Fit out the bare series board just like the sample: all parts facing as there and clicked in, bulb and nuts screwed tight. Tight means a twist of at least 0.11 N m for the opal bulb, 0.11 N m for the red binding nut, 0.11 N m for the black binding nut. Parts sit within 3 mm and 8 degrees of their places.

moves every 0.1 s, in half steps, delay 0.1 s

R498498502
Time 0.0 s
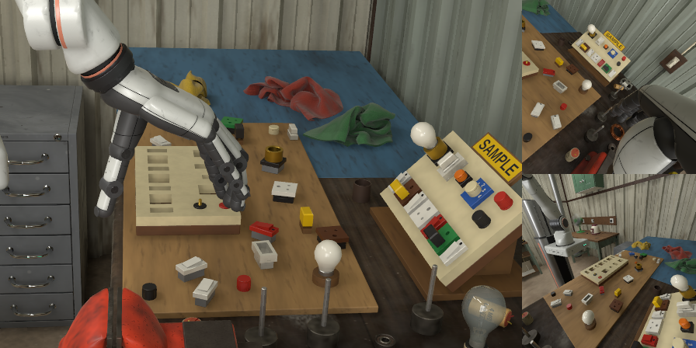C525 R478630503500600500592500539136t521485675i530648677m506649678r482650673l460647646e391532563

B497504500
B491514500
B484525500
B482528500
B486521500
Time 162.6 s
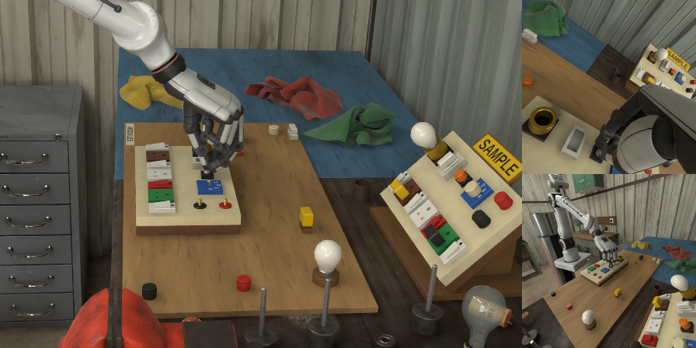C525 R486672631499600500600501506000t521561676i533572677m509572677r485561579l469559572e361566608

R500484502500484498500
R500492500500486498500
R500496498500494500500
hold
hold
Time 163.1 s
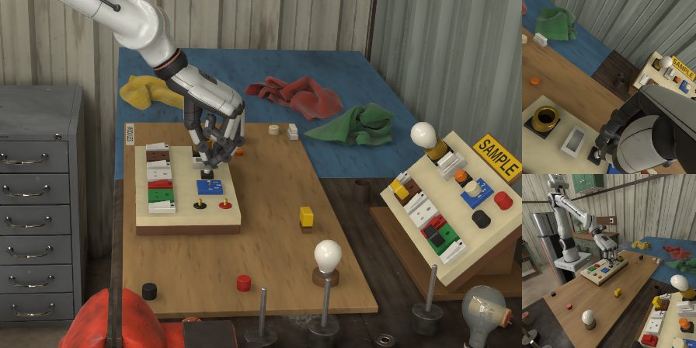C525 R487670631500600500599500514000t521561676i533572677m509572677r485561579l469559572e360566608

R498500500
R498502500
R498506500
R500512500
R500516500
R498516498
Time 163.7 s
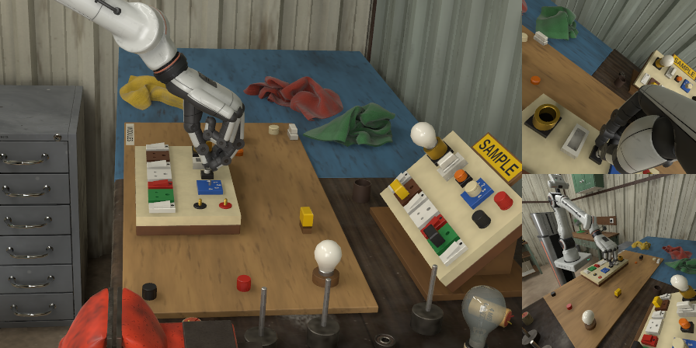C525 R487672631500600500599501514000t521561676i533572677m509572677r485561579l469559572e361566608

R498518498
R498526498
R498532498
hold
hold
R500534498
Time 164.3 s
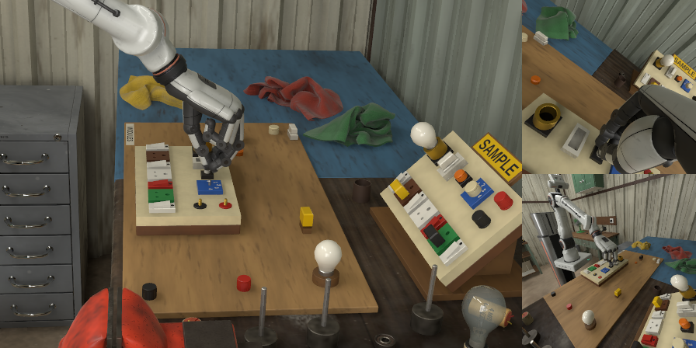C525 R487672631500600500599500514000t521561675i534572678m509572677r485561579l469559572e361566608

R500536498
R498538498
R498540498
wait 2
R498518500t502512496i498495498m499495497r500500501l500500501
R500498504t501500499i500505500m500505499r500497504l501499502
R508476518t500485501i501513501m500514501r500499507l501498506
R516460534t500481502i501518502m500515501r500498508l501498507
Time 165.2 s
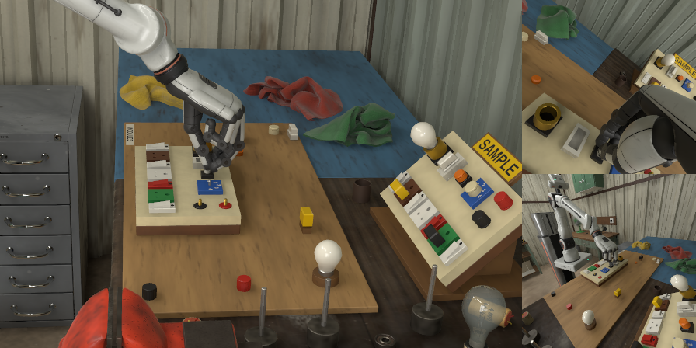C525 R487672632499600500599501514000t521561675i533574678m509574677r486560581l469559573e361567608

R528460552500498498500t500484501i500513500m500513501
R538472568r500500503
R546478582t500498500r500500503l500500502
R548482590r500500503l500500502
R548486592r500500503l500500502
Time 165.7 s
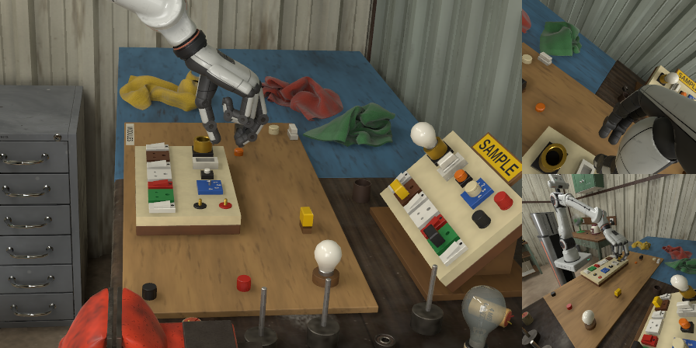C525 R495664647499600500599501515027t522542676i534591678m509591678r486558590l469557581e369568611

R546492590r500499502l501500502
R546494590502498498500r500499502
R548494590l501499501
R546494588
R544496586l501499501
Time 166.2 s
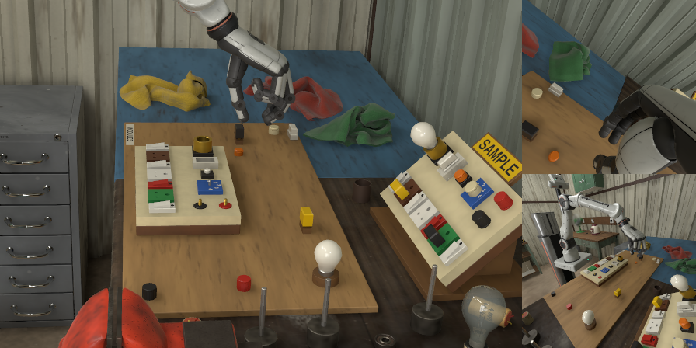C525 R509661673499600499599501516028t521542677i534591678m509591678r486557594l470556584e385574622

R544498586
R544502586
R540506580502498498500
R538508576
R536508568
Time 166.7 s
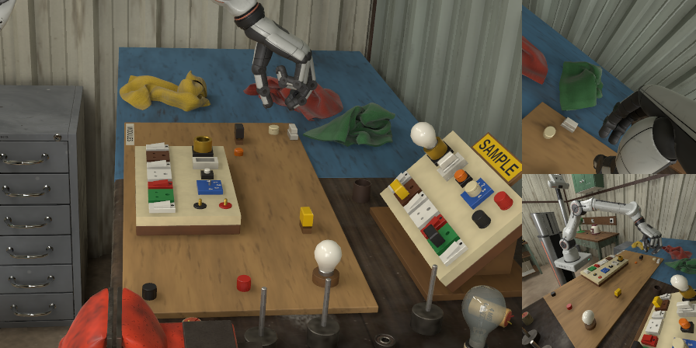C525 R521662696499600499599502516028t521542677i534591678m509591678r486557594l470556584e401586635

R532508562
R526508552
R520510538
R510506518
hold
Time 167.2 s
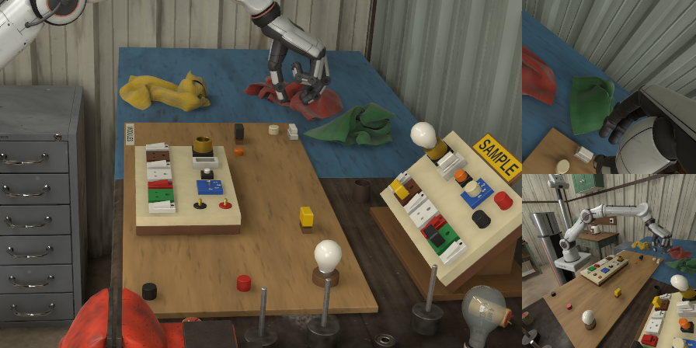C525 R529665712499600499599501516028t521542677i534591678m509591678r486557594l470555584e411600645

R498496498
hold
R500502500
R500518500
R500538500
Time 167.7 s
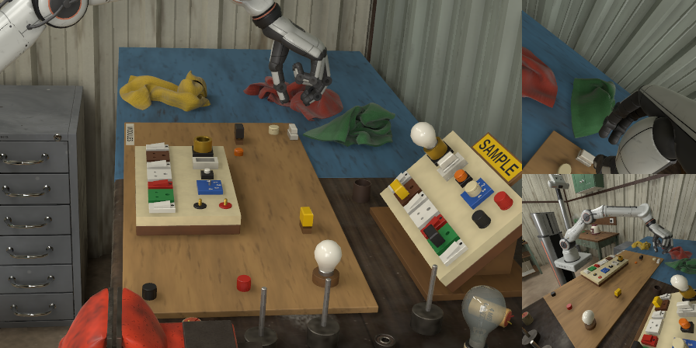C525 R529665713500600500599500517028t521542677i534591678m509591678r486557594l470555584e411601646

R500552500
R500552500
R498542500
R498532500
R498526500
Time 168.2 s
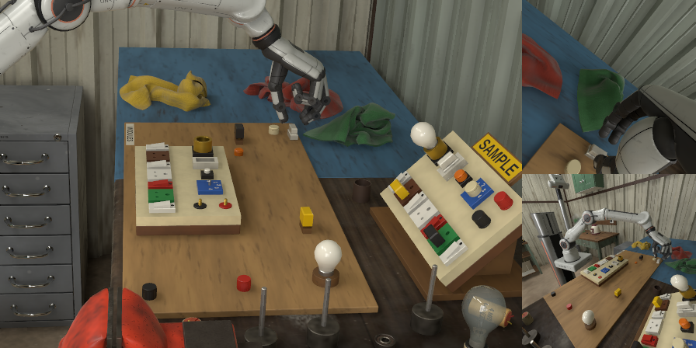C525 R530678714499600500599501517028t521542677i534591678m509591678r486557594l470555585e412602646

R498524498
R498514498
hold
hold
hold
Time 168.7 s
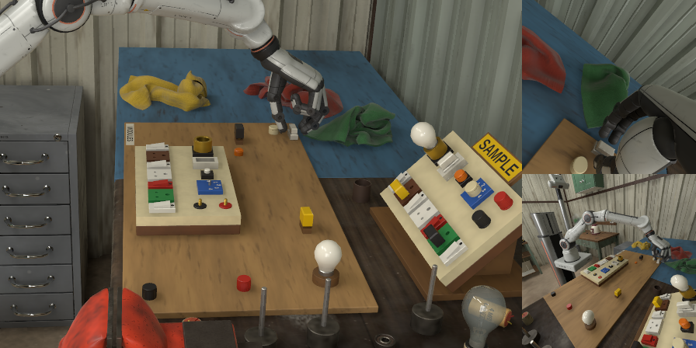C525 R530683714500600500599500517028t521542677i534591678m509591678r486557594l470555585e413603647

hold
R500496496
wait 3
Rt500503500i500498500m500498500
Rt500505500i500496500m500495500
Rt500505500
Rt500505500i500496500m500495500
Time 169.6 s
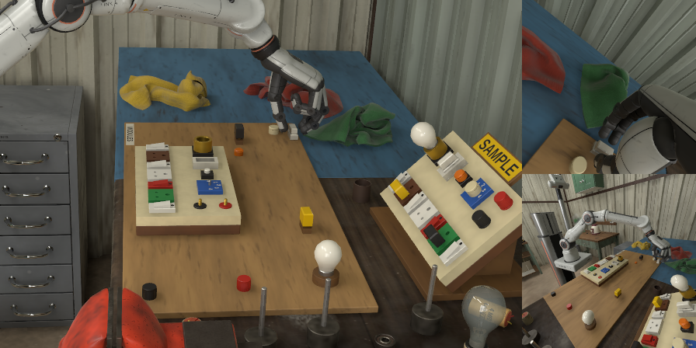C525 R530683714500600500599500517023t522545677i534589678m509589678r486557594l470555585e413603647

Rt500505500i500496500m500495500
Rt500505500i500496500m500495500
Rt500505500i500496500m500495500
Rt499500500i500495500m499500500
Rt500507497i499498499m499497498r500500499l500500499
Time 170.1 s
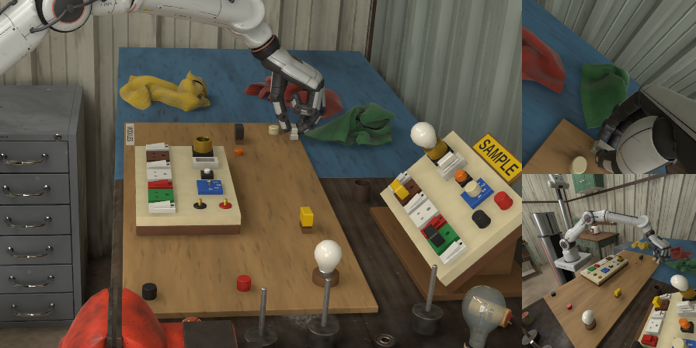C525 R530683714500600500599500517011t522550677i534583678m509582678r486557594l470555585e413603647

Rt501515495i499496498m499494497r500500496l500500496
Rt502521493i498494497m500491496l501500496
Rt502519494i499492497r500500496l501501496
Rr500500496l501501496
R498498496r500500496
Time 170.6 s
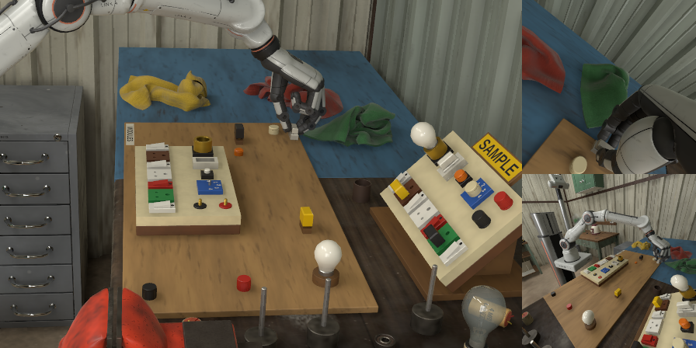C525 R530683714500600500599500517009t522552676i533583678m509582678r486557590l470556580e413603647

Rr500501496l500501497
Rr500501496l500501497
hold
R498494498r500501496l500501497
R496486496
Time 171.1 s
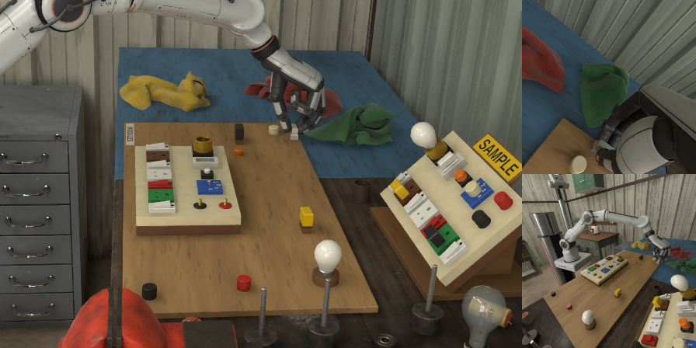C525 R530683714500600500599500517009t522552676i534582677m509582678r486557584l470558575e412602647

R494472490500508500500
R490460480500520500500r499502499l500501499
R482454470500528500500
R474454458500532500500
R464456444498538500500r500502499
